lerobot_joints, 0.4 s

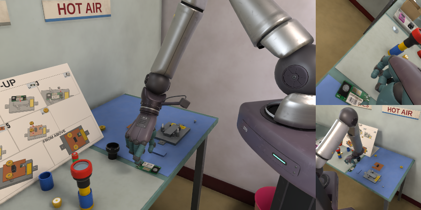R joints 63 51 17 112 -137 -34 39, 369 -185 820, -1 -1 -100, 63 77 -1, 30, tips 16 16 107, 16 78 107, 6 43 75, -10 40 66, -21 39 59. Torso joints 716. Base. Camera 489 396 1273, -23 -88 -42, -97 25 2
{"j1.pos": 62.9, "j2.pos": 50.7, "j3.pos": 17.0, "j4.pos": 112.4, "j5.pos": -137.1, "j6.pos": -34.1, "j7.pos": 39.2, "grip.pos": 31, "thumb_x.pos": 15.8, "thumb_y.pos": 16.1, "thumb_z.pos": 107.0, "index_x.pos": 15.9, "index_y.pos": 78.2, "index_z.pos": 107.2, "middle_x.pos": 6.0, "middle_y.pos": 43.1, "middle_z.pos": 74.6, "ring_x.pos": -9.8, "ring_y.pos": 40.0, "ring_z.pos": 66.3, "little_x.pos": -21.3, "little_y.pos": 39.4, "little_z.pos": 59.1, "t1.pos": 715.6, "forward.pos": 0.0, "left.pos": 0.0, "turn_left.pos": 0.0}

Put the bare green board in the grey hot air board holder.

{"j1.pos": 63.0, "j2.pos": 51.6, "j3.pos": 17.0, "j4.pos": 112.1, "j5.pos": -137.0, "j6.pos": -33.7, "j7.pos": 38.6, "grip.pos": 31, "thumb_x.pos": 15.7, "thumb_y.pos": 15.9, "thumb_z.pos": 106.9, "index_x.pos": 15.4, "index_y.pos": 78.2, "index_z.pos": 107.2, "middle_x.pos": 6.0, "middle_y.pos": 43.1, "middle_z.pos": 74.7, "ring_x.pos": -9.2, "ring_y.pos": 40.1, "ring_z.pos": 65.9, "little_x.pos": -20.7, "little_y.pos": 39.5, "little_z.pos": 59.9, "t1.pos": 715.6, "forward.pos": -0.1, "left.pos": 0.1, "turn_left.pos": 0.0}
